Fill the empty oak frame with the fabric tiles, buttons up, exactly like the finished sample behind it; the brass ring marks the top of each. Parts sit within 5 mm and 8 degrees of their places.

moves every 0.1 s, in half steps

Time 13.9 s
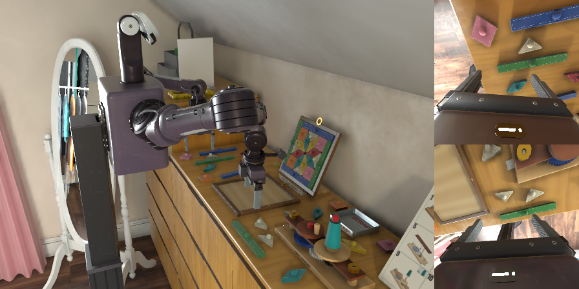C521 R523658527499599510516511402110e505563453 L474670672500600500599500510110e403585681

R481522436479508499500e499514491
R486514452485506499500e500512496
R490508471490504498500e502506501
R495502485
hold
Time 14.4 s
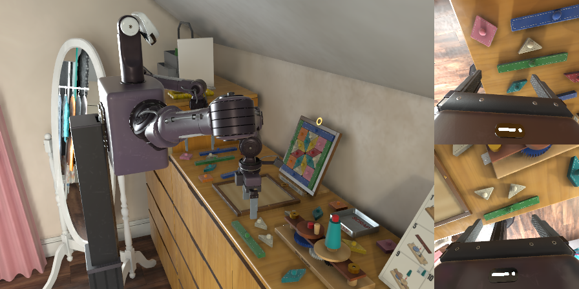C521 R520661518500600500512500401110e504566450 L474670672500600500599500510110e403585681

hold
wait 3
R497498497
hold
hold
R496500499500500500460 L498498499500500500460
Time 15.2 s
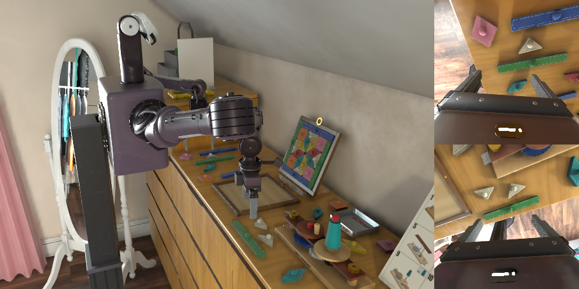C521 R520660517500600500512500401110e504566450 L474670672500600500599500510110e403585681

R497500497500500500460e504506501 L502500501500502500460
R496498494498502499460e503512497 L510500502500504500460
R495500492498504499500e502516494 L518498502500506500460
R495502490500506500460e498510495 L530498507500510500460
R494506487500506500460 L538498512500514500460
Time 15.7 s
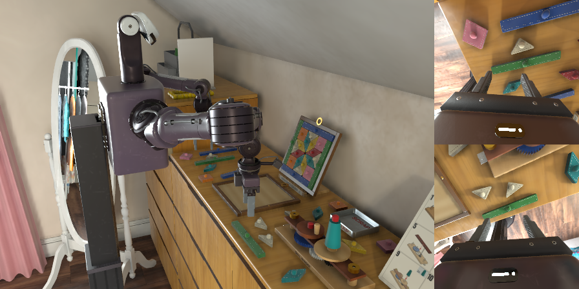C521 R519661516500600500508500400070e504569448 L480671674500600500600500504057e408584681

R493518489500504500460 L540500513500516500464
R495532492500504500460 L543502511501516498500
R498548495500502500469e514524507 L539510510501514498500
R499556497e518534509 L533520510502512501500
R499556497e516536508 L521530508502508501500
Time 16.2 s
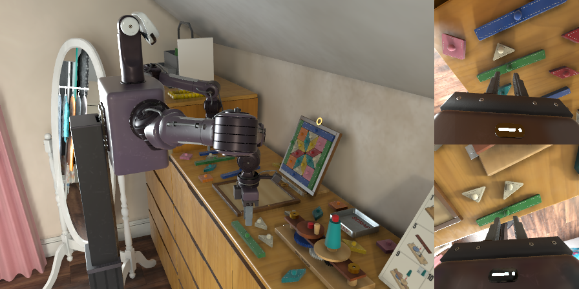C521 R519673515500600499506499400028e505575448 L490674678500600500600500490028e419583681

R498548499e514528507 L512532502501504498500
R496530499e510524508 L502524501
R494516498e505518504 L498516499
R497508497 L496508499500500500500
hold
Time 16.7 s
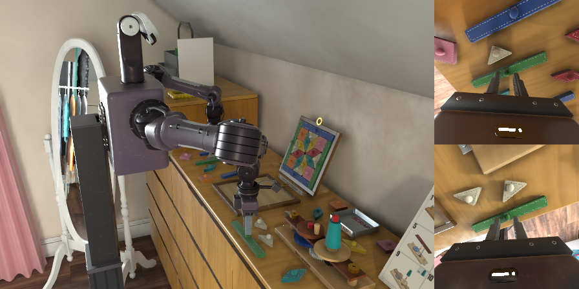C521 R519679515500600500506500400028e507580449 L491680678500600500599500489028e422585681

hold
hold
hold
hold
L494496498
hold
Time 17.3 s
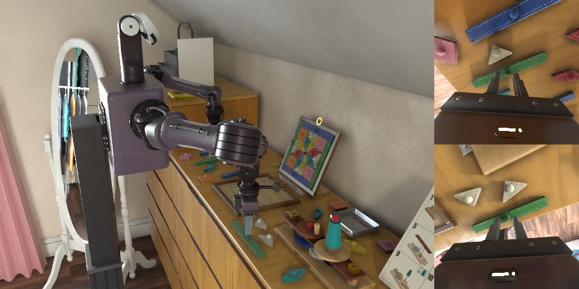C521 R519680515500600500507500400028e507580449 L491679678500600500599500489028e422585681

hold
hold
hold
L499504497
L499508497
L496510499500502500500
